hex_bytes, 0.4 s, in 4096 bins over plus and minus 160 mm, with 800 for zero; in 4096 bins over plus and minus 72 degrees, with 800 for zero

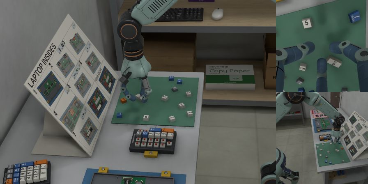R -69 895 1203, 4 100 -5, -60 6 79, 26, tips 0 -22 147, 18 11 146, -18 10 147. Base. Camera 960, -5 59 81, 100 8 0

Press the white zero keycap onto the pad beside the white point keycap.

661A0B92C7B38017EBD1180080D8028037F2805800800800800800800
